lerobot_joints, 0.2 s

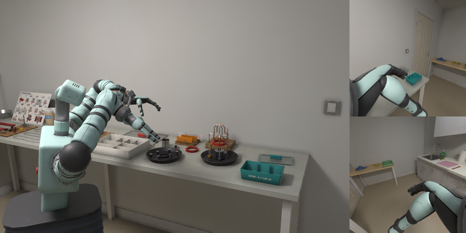R joints 25 114 36 128 -147 142 -88, 362 -364 1285, 74 10 -67, 3 -99 -12, 81, tips 13 -10 103, 18 89 104, 3 90 105. L joints 132 57 -76 118 -135 83 -67, 451 -38 1289, 35 -69 -64, -93 -35 -14, 81, tips 13 10 103, 18 -89 104, 3 -89 105. Torso joints 230. Base. Camera 56 -1442 1633, 33 91 -25, 94 -35 -2
{"right_j1.pos": 25.3, "right_j2.pos": 114.4, "right_j3.pos": 36.1, "right_j4.pos": 128.0, "right_j5.pos": -146.9, "right_j6.pos": 142.2, "right_j7.pos": -87.9, "right_grip.pos": 100, "right_thumb_x.pos": 12.6, "right_thumb_y.pos": -10.3, "right_thumb_z.pos": 103.3, "right_index_x.pos": 17.8, "right_index_y.pos": 89.0, "right_index_z.pos": 104.3, "right_middle_x.pos": 3.4, "right_middle_y.pos": 89.6, "right_middle_z.pos": 105.3, "left_j1.pos": 132.4, "left_j2.pos": 57.1, "left_j3.pos": -75.8, "left_j4.pos": 117.9, "left_j5.pos": -134.7, "left_j6.pos": 83.4, "left_j7.pos": -66.5, "left_grip.pos": 100, "left_thumb_x.pos": 12.7, "left_thumb_y.pos": 10.2, "left_thumb_z.pos": 103.3, "left_index_x.pos": 17.8, "left_index_y.pos": -89.0, "left_index_z.pos": 104.3, "left_middle_x.pos": 3.4, "left_middle_y.pos": -89.4, "left_middle_z.pos": 105.3, "t1.pos": 230.3, "forward.pos": 0.0, "left.pos": 0.0, "turn_left.pos": 0.0}

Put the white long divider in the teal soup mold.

{"right_j1.pos": 25.1, "right_j2.pos": 114.5, "right_j3.pos": 36.1, "right_j4.pos": 127.9, "right_j5.pos": -146.8, "right_j6.pos": 141.9, "right_j7.pos": -87.8, "right_grip.pos": 100, "right_thumb_x.pos": 12.6, "right_thumb_y.pos": -10.3, "right_thumb_z.pos": 103.3, "right_index_x.pos": 17.8, "right_index_y.pos": 89.0, "right_index_z.pos": 104.3, "right_middle_x.pos": 3.4, "right_middle_y.pos": 89.6, "right_middle_z.pos": 105.3, "left_j1.pos": 132.3, "left_j2.pos": 57.0, "left_j3.pos": -75.8, "left_j4.pos": 117.7, "left_j5.pos": -134.7, "left_j6.pos": 83.3, "left_j7.pos": -66.5, "left_grip.pos": 100, "left_thumb_x.pos": 12.7, "left_thumb_y.pos": 10.2, "left_thumb_z.pos": 103.3, "left_index_x.pos": 17.8, "left_index_y.pos": -89.0, "left_index_z.pos": 104.3, "left_middle_x.pos": 3.4, "left_middle_y.pos": -89.4, "left_middle_z.pos": 105.3, "t1.pos": 230.2, "forward.pos": 9.0, "left.pos": 60.4, "turn_left.pos": -6.9}
